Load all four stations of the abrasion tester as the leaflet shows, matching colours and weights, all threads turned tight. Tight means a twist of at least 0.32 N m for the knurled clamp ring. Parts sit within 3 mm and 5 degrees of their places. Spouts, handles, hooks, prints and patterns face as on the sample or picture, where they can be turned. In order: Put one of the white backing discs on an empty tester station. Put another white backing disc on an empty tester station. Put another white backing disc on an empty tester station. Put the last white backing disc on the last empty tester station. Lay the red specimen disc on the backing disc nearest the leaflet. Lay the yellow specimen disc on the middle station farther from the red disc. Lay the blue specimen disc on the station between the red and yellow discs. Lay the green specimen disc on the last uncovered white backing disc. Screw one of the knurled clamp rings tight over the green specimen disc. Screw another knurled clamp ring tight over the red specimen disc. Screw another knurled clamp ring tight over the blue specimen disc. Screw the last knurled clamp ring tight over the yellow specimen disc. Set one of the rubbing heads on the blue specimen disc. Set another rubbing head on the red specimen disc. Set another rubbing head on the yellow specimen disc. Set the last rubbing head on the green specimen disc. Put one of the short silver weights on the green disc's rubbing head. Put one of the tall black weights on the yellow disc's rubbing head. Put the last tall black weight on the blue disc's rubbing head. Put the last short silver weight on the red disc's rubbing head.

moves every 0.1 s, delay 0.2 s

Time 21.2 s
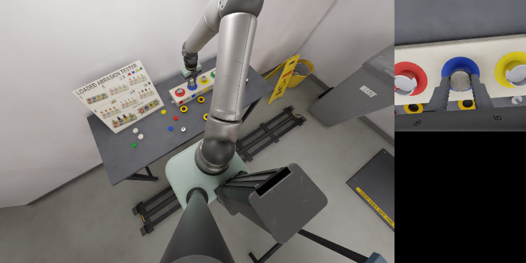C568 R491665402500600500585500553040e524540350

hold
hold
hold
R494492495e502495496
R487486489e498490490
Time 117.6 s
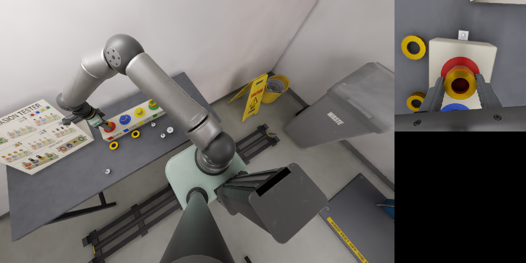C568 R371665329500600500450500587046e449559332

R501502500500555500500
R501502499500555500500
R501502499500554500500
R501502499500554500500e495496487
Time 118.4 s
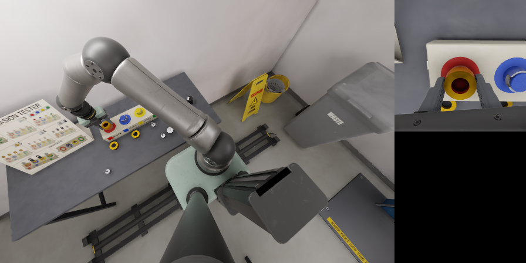C568 R371665329500600500591500542046e444553318

R500502499500555500500
R500502499500555500500
R500502499500554500500
R500502499500554500500
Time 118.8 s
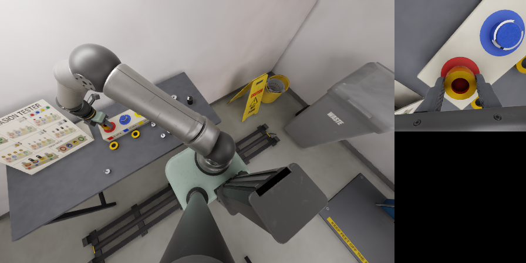C568 R372665329500600500592500461046e441552309

R500502499500555500500
R500502499500553500500e495501486
R500502499500544501500
R500502499500533501514
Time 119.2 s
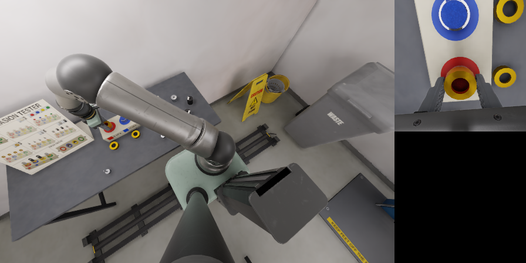C568 R372665329500600500534500406046e439552302

R500502499500519500500
hold
hold
hold
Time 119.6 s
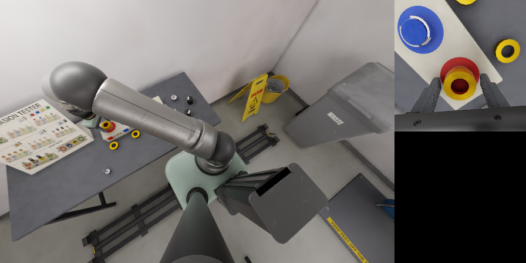C568 R372665329500600500494500400060e438552300

hold
R500500500500487500500
R500500500500473500500
R500500501500461500500
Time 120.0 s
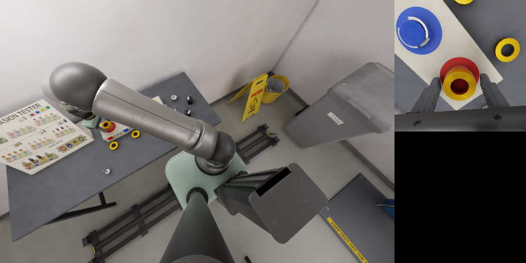C568 R372665329500600500502500400060e438552300

R500500500500451500500
R500500500500447500500
R500500500500446500500
R500500500500446500500
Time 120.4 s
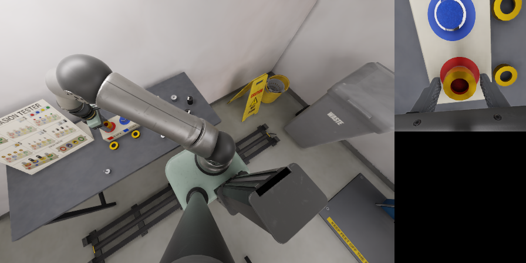C568 R372666329500600500558500418060e439552304

R500500500500446500500e507502521
R500500500500446500500
R500500501500446500500
R500501500500446500500
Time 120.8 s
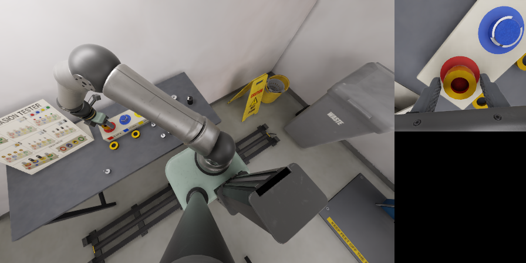C568 R372665329500600500599500488060e442552312

R500501500500447500500
R500500500500447499500
R500500500500446499500
R500500500500446500500
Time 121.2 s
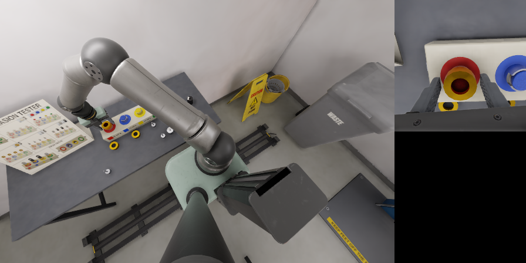C568 R372665329500600500569500572060e445554321

R500500500500446500500e507508519
R500500500500446500500
R500500500500447500500
R500500499500446500500
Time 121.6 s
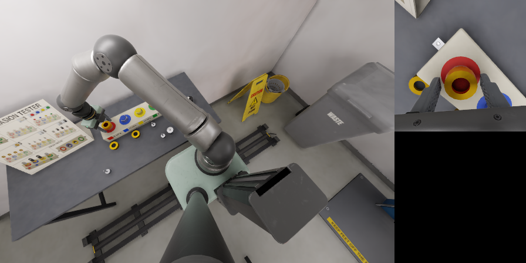C568 R372666329500600500493500600060e448558329

R500501500500446500500
R500500501500446500500
R500500500500446500500
R500500500500446500500e505513515
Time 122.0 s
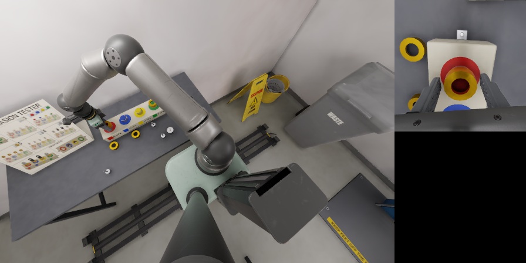C568 R372666329500600500429500570060e449561333

R500500500500446500500
R500500500500446500500
R500500499500446500500
R500500500500447500500
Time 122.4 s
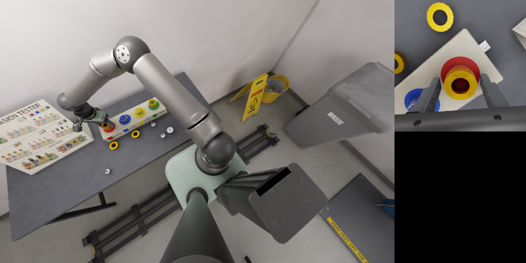C568 R372665329500600500401500484060e452567341

R500501500500448500500e504513511
R500501500500456500500
R500500501500468500500
R500499500500483500500
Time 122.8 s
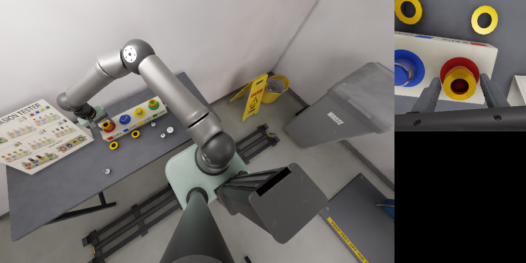C568 R372665329500600500439500421060e453572345

R500500500500495500500
hold
R500501500500500500475
hold
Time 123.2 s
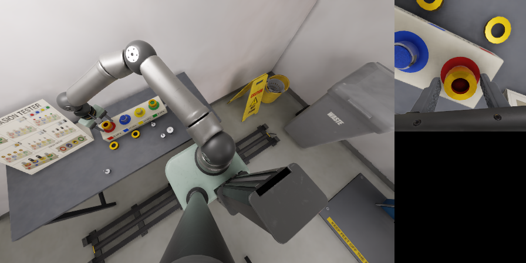C568 R372665329500600500452500412060e454572346

R500500500
hold
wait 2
R500500500500513500500
R500500500500527500500
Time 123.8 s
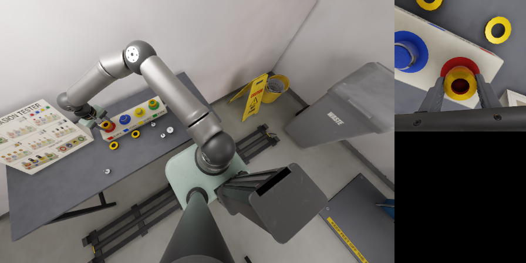C568 R372665329500600500452500412046e454572346

R500500500500540500500e498493495
R500500500500549500500
R500500500500553500500
R500500500500554500500
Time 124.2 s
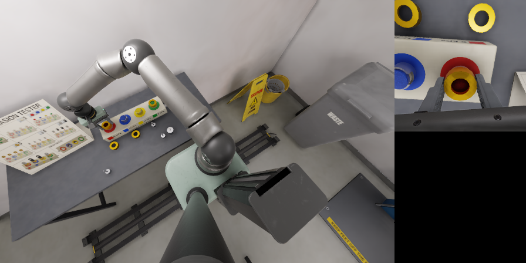C568 R372666329500600500412500452046e453569343

R500500500500554500500e498489490
R500499500500554500500
R500499500500554500500
R500499500500554500500
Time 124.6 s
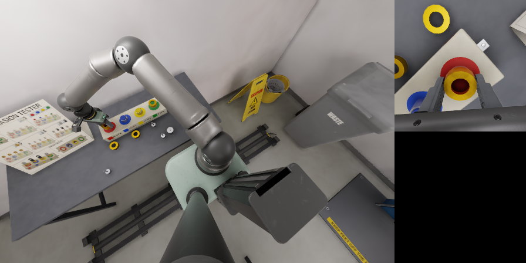C568 R372666329500600500405500532046e451564338

R500499500500554500500
R500499500500554500500e496491487
R500499500500554500500
R500499500500554500500
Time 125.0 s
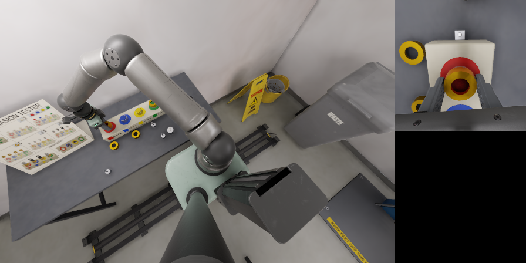C568 R372666329500600500460500592046e449559332

R500499500500554500500
R500499500500554500500
R500499499500554500500e495493486
R500499499500554500500
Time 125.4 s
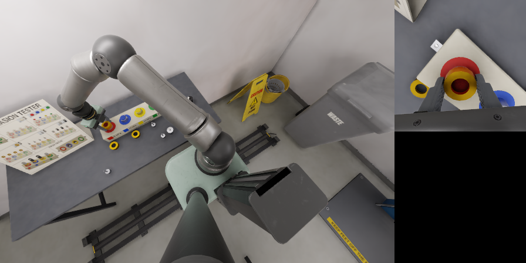C568 R372666329500600500541500591046e446556324

R500499499500554500500
R500499499500554500500
R500499499500554500500
R500499499500554500500
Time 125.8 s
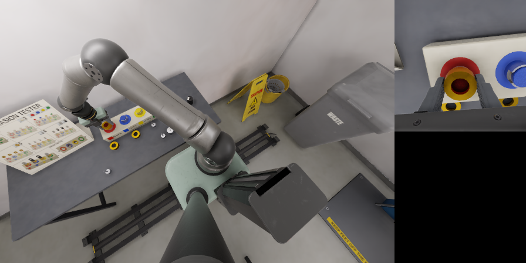C568 R372666329500600500595500532046e444554317

R500499499500553500500
R500499499500553500500e496498486
R500499499500554500500
R500499499500554500500
